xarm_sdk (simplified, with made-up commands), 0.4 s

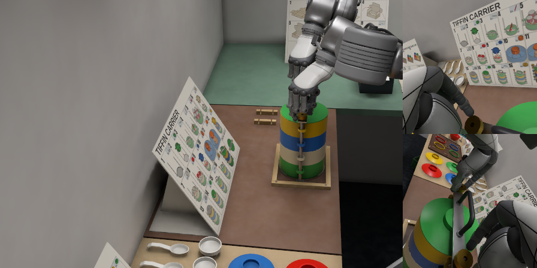R 558 -79 243, 0 0 -100, 44 90 0, 19, tips 15 26 134, 16 75 135, 7 49 78, -11 44 71. L 560 87 242, 0 -1 -100, -72 -70 0, 18, tips 15 -27 134, 17 -75 136, 7 -47 80, -11 -43 71. Base. Camera 539 1319 950, 21 -82 -53, -98 -20 -7
right.set_servo_cartesian([558.3, -79.1, 243.4, 179.9, 0.1, 153.6])
right.set_gripper_position(157)
right.move_thumb(14.6, 26.4, 134.0)
right.move_index(16.4, 75.1, 135.3)
right.move_middle(7.1, 48.5, 78.0)
right.move_ring(-10.5, 43.6, 71.1)
left.set_servo_cartesian([560.0, 87.2, 242.5, 179.9, -0.4, -46.0])
left.set_gripper_position(149)
left.move_thumb(14.6, -26.7, 134.1)
left.move_index(16.9, -75.0, 135.9)
left.move_middle(6.6, -47.2, 79.8)
left.move_ring(-10.9, -43.4, 71.4)
base.move(0.0, 0.0, 0.0)

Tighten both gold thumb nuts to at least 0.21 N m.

right.set_servo_cartesian([557.7, -78.4, 242.4, 180.0, 0.0, 153.4])
right.set_gripper_position(108)
right.move_thumb(15.6, 30.4, 134.0)
right.move_index(16.4, 71.1, 135.3)
right.move_middle(7.1, 47.4, 79.9)
right.move_ring(-10.5, 43.6, 71.2)
left.set_servo_cartesian([560.6, 87.5, 243.9, 180.0, -0.1, -46.1])
left.set_gripper_position(95)
left.move_thumb(15.7, -31.2, 134.1)
left.move_index(16.8, -68.8, 135.4)
left.move_middle(6.3, -47.4, 79.2)
left.move_ring(-10.9, -43.4, 71.6)
